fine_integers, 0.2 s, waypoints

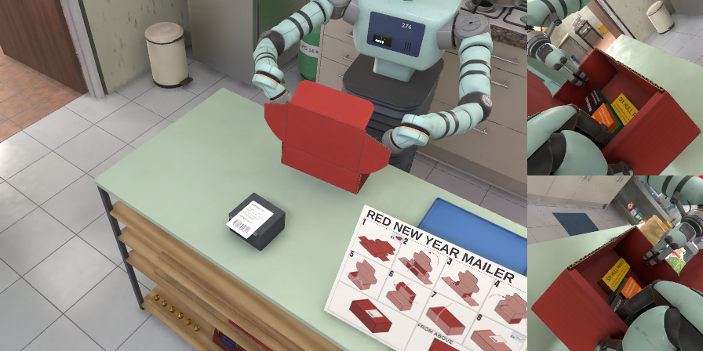R 593 -117 152, 0 0 -100, 2 100 0, 3, tips 13 31 104, 18 46 105, 3 47 105. L 602 122 151, 0 0 -100, 3 100 0, 3, tips 12 -31 104, 18 -46 105, 3 -47 105. Base. Camera 1615 342 1102, -61 -34 -71, -49 87 1
59273,-11681,15232,262,31401,-37,317,1279,3070,10380,1783,4630,10475,254,4664,10495,60197,12192,15084,393,31412,-2,319,1220,-3109,10387,1771,-4650,10541,255,-4725,10476,0,0,0

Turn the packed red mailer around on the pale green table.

59242,-11657,15336,262,31391,-48,0,1679,6470,8280,1583,2229,9075,454,3263,9694,60167,12232,15175,403,31397,27,0,1737,-6696,8193,1562,-2083,9074,369,-3585,9838,-542,-4581,4
